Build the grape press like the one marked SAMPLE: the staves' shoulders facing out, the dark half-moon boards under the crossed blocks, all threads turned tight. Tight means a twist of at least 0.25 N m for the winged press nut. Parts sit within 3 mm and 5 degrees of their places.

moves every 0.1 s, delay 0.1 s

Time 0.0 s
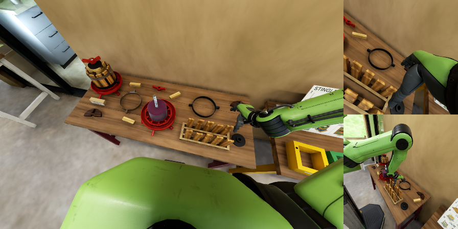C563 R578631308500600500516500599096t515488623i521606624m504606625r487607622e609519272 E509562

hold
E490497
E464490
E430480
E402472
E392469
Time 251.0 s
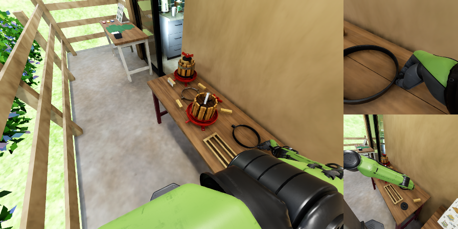C553 R653693322481595525578499563000t515538624i516559625m507543571r490540563e611595255 E477553

Ri505473487m500500497
Rm500500497r500500497
R499498500
R499495500m500500497r500501497e500495500
R500490500e500491500
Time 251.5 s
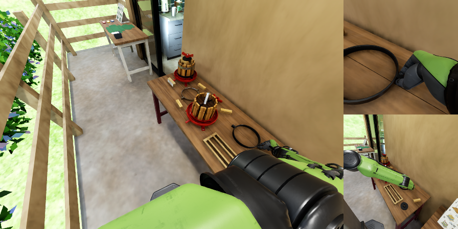C553 R652693322481595525578499563000t515538624i516559625m506544568r490540559e611595255 E477553

R500487500e500488500
R499490499m500500497r500501499e501491500
Re500496500
hold
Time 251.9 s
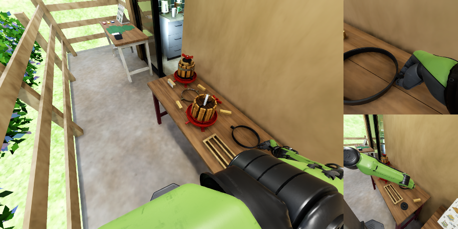C553 R652693322481595525578499563000t515538624i516559625m507544564r490542557e611596255 E477553

Rm500501499r500501499
hold
hold
R500493500499500500500
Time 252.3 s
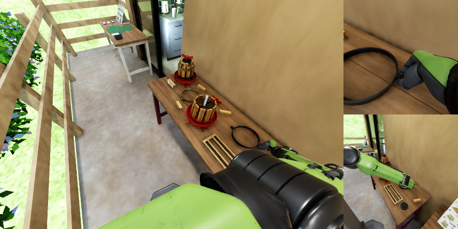C553 R652693322481595525578499563000t515538624i516559625m507545563r490543556e611596255 E477553

R500486501497500499500
R500480501495500497500
R500479501494500496500
R499479501493500496500
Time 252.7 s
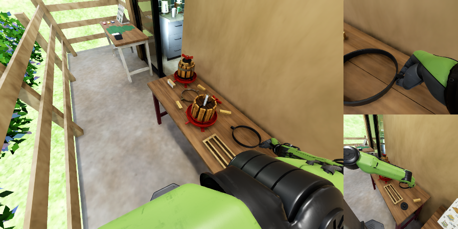C553 R653687323485597519578500562000t515538624i516559625m507545563r490543556e616586257 E477553

R499480501494501496500
R499481501494501496500
R499483502494501496500
R500487503495500499500
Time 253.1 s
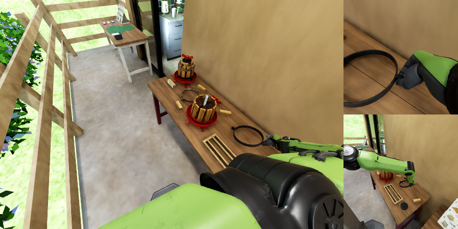C553 R653680323491599511579501561000t515538624i516559625m507545563r490543556e619572265 E477553

R502491504497499503500
R505492504499498506500
R505492504500498508500
R505491504499497508500
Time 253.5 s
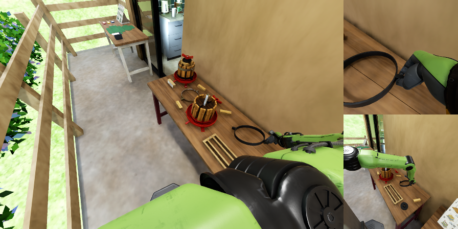C553 R654677324484598508577508563000t515538624i516559625m507545563r490543556e619568269 E477553

R505490504499496507500
R505489504499496506500
R505489503499495506500
R508488505502496505500
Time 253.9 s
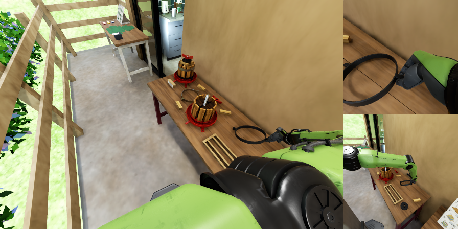C553 R655672325474597505572516567000t516538624i516559625m507545563r490543556e618567271 E477553

R513486507506498505500
R515486507509500505500
R515487505509501505500
R513489503509501505500
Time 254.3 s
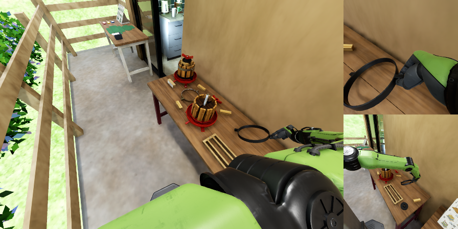C553 R661667329468594514570514570000t515539624i516559625m507545563r490543556e618572268 E477553

R511490502509501505500
R509492500509501505500
R508493498509500505500t505526488
R506495496509500505500
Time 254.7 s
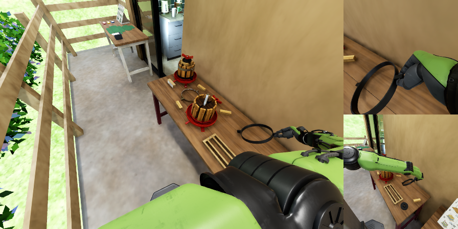C553 R664663329462589525570511570000t513539624i516559625m507545563r490543556e617578265 E477553

R504496495509500505500
R501498493509501505500
R499499493509500504500
R496501492509500505500t507526489i505472487
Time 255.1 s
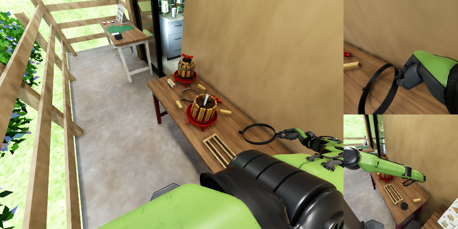C553 R665662327456582536570506571000t513539624i516559625m507545563r490543556e615586264 E477553

R493502492509500505500
R491504492509500505500
R489505493509500505500
R486507493508500505500
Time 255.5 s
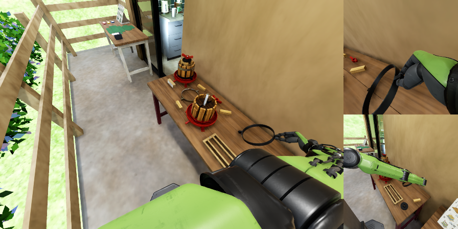C553 R662664325450574546569502572000t514538624i516559625m507545563r490543556e610595265 E477553

R483508493508499505500
R483505493508499505500t507527487i505473487
R484500494508498505500
R489490497506496504500
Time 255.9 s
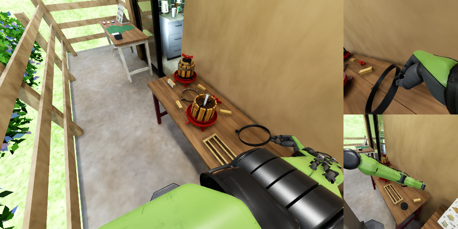C553 R656666322445565553568499573000t515538624i516558625m507545563r490543556e606601268 E477553

R496479499503495503500
R502472500501494503500
R503470501501493502500
R502478501501495501500
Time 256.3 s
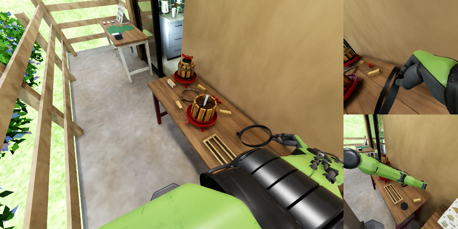C553 R655657322439561550562499578000t516538624i517559625m507545563r490543556e608598269 E477553

R501488500
hold
hold
hold
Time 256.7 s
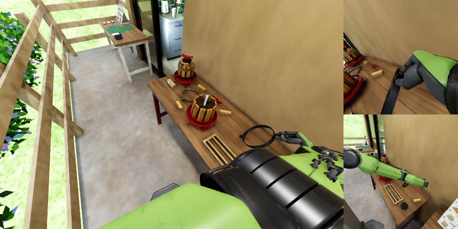C553 R655655322438561549561499579000t516538624i517559625m507545563r490543556e608597269 E477553

hold
R502488501500497500500
R504476502500495500500
R506469503500494500500
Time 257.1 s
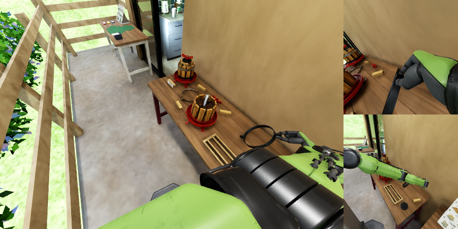C553 R656651323436561547558499581000t516538624i517559625m507545563r490543556e609594269 E477553

R505470502499494499500
R504470505499494498500
R502472510499495499500
R495481520501497501500
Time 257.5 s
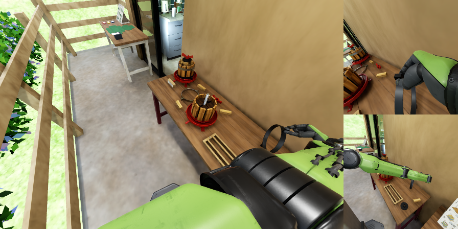C553 R658639325434563540551499586000t516538624i517559625m507545563r490543556e612587271 E477553

R489489531503499502500
R482495543505500503500
R479496549506500504500
R476496550507501505500
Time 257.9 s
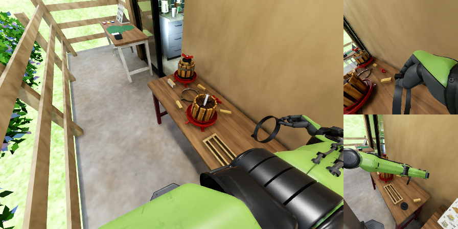C553 R652636341431558543550496586000t516538624i517559625m507545563r490543556e612585274 E477553

R475496549507502505500
R474493550506503504500
R472492549506503504500
R470491548506504504500
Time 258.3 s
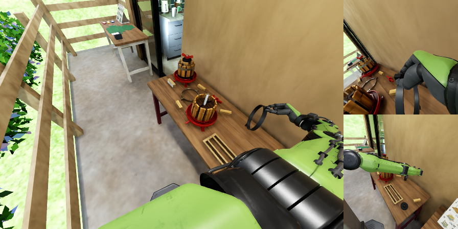C553 R641634362428549549553493585000t516538624i517559625m507545563r490543556e611585277 E477553

R469491547506505504500
R470490546506506503500
R469489545506508503500
R468489545505510503500
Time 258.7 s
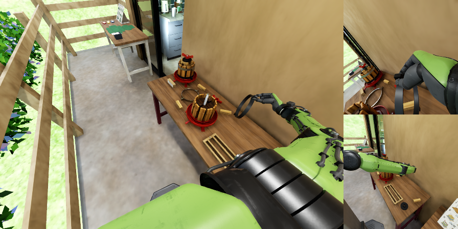C553 R629630381430541558560489580000t516538624i516559625m507545563r490543556e609587280 E477553

R467490544505511503500
R469492543504513502500
R471493540502515501500
R474493536501516501500t505526488
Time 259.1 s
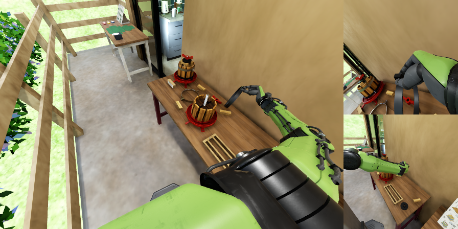C553 R617628400440536572573487567000t516538624i516559625m507545563r490543556e605592283 E477553

R475491533500516500500
R475485531500516500500
R473478530499515499500
R468471527499512500500
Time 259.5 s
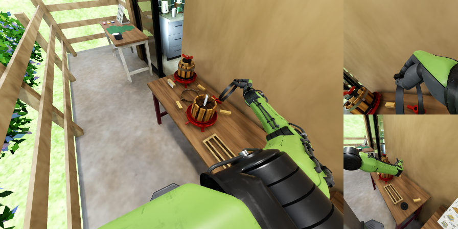C553 R608623413458537583586488550000t516538624i516559625m507545563r490543556e598598289 E477553

R462466524499509500500
R457465519500505500500
R453467514
R450472509500499501500
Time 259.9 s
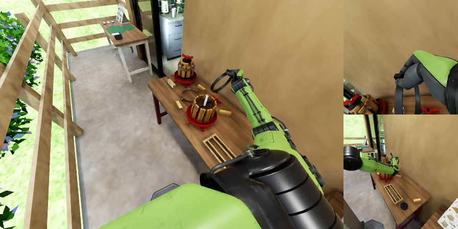C553 R591610422465539585590488542000t516538624i516559625m507545563r490543556e590601297 E477553

R448476505500498501500
R446483500499496502500
R444489496498495502500
R444499492496495501500
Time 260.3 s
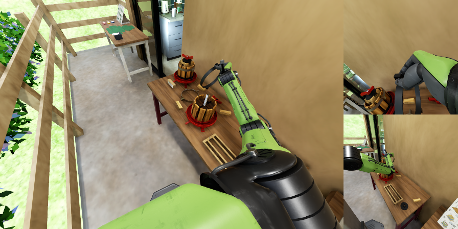C553 R569603423460540583588492546000t516538624i517559625m507545563r490543556e580606301 E477553

R447507488494495501500
R454517485492496501500
R462522484492496500500
R473522486492497499500
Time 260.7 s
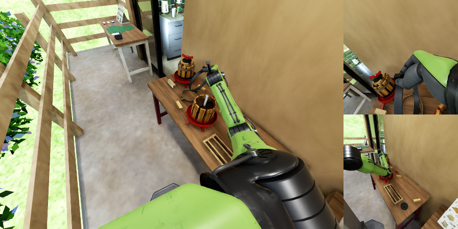C553 R550610417455548576585497552000t517538624i517559625m507545563r490543556e571612301 E477553

R483517489494498500500
R491509493497499500500
hold
hold
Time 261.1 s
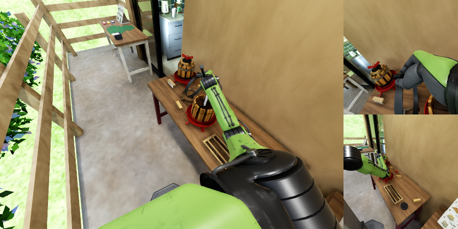C553 R546615415455552572585500553000t516538624i517559625m507545563r490543556e569615299 E477553

hold
R499499499e499502502
R499500499e499504501
R499501499e499504501
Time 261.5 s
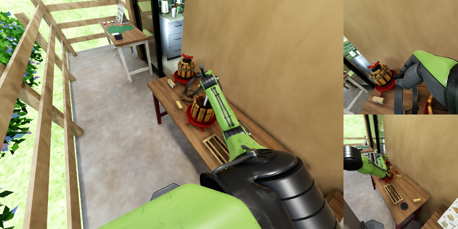C553 R546614415455552572585500553000t516538624i517559625m507545563r490543556e569615300 E477553

R500499499500500500500t504526489i505472486
hold
hold
hold
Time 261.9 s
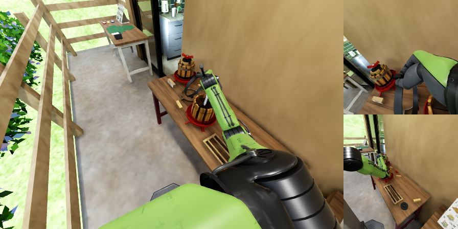C553 R546614415455552572585500553000t516538624i516558625m507545563r490543556e569615300 E477553

R502499493499501499500
R506500487498501497500
R508499482498502497500
R509498481498502497500
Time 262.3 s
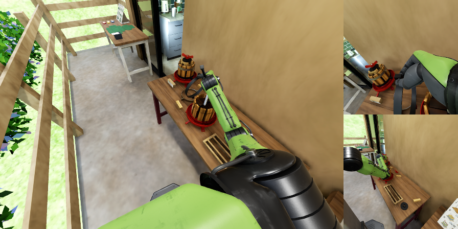C553 R548615411457555572585499552000t516538624i516558625m507545563r490543556e572615297 E477553

R509499480499502498500
R509499479499502498500
R512501474500502499500
R515502469501503499500
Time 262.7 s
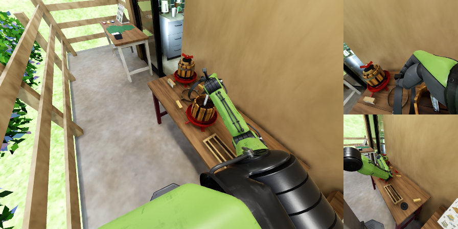C553 R553615402461557572587497549000t516537624i516558625m507545563r490543556e580614292 E477553

R518506466501502500500
R518508466
R518512467
R517515469499499500500
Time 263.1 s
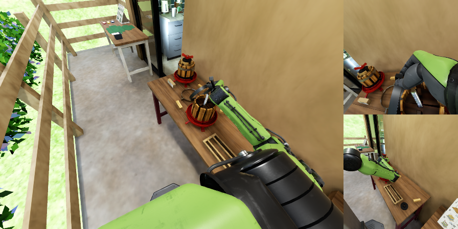C553 R560618389463556574588496548000t516537625i516558625m507545563r490543556e597605281 E477553

R516518470496499499500
R514520471495500497500
R511518476494500497500
R508515482495500498500
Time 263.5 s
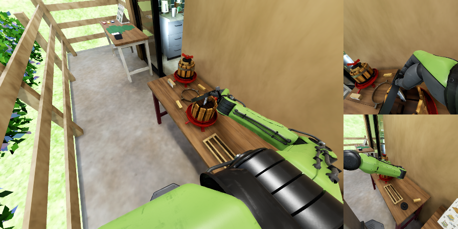C553 R566626378463561570587497548000t517537625i516558625m507545563r490543556e609592276 E477553

R504509490t502527487i505473487
R502504495
hold
hold
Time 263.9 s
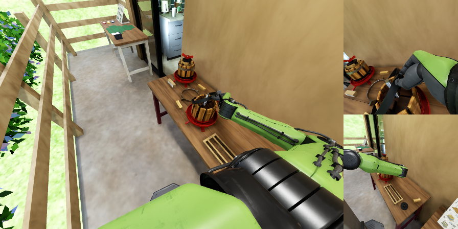C553 R568628376464563569587497548000t517537624i517558625m507545563r490543556e610590275 E477553

R502505493498500499500
R505511488496500498500
R507515485495500497500
R507517485495500497500
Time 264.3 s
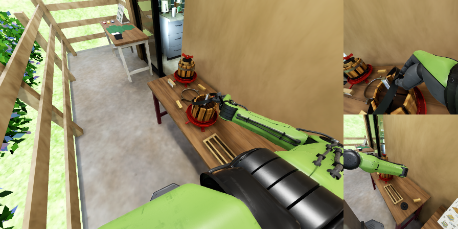C553 R569632373465567566587497549000t517538624i517558625m507545563r490543556e611588274 E477553

R507518485495500497500
R506518486495500497500
R506519487495500497500
R506520488495500497500
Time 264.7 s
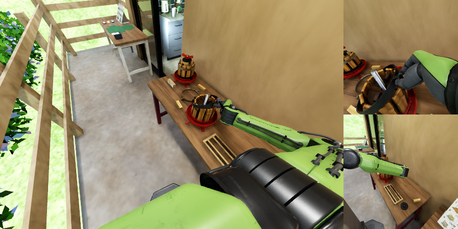C553 R572640368468572561587497549000t517538624i517558625m507545563r490543556e612589271 E477553

R505520489495500497500
R504520490495500497500
R504519492495500497500
R503516493496500498500
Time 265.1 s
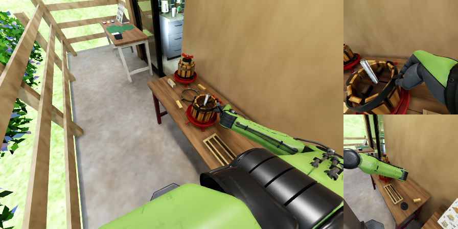C553 R574648365471577556587498549000t517538624i517558625m507545563r490543556e609595268 E477553

R501509495
R501503496
hold
hold
R501508497498500499500
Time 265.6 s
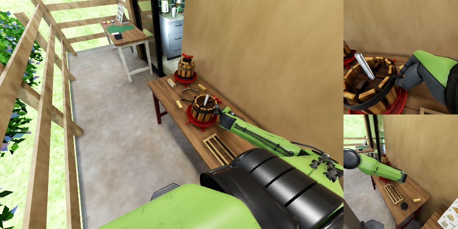C553 R574651364471579555587498549000t517538624i517558625m507545563r490543556e609597266 E477553

R502518498496500498500
R502525498495499497500
R501528499494499497500
R500529499493500497500
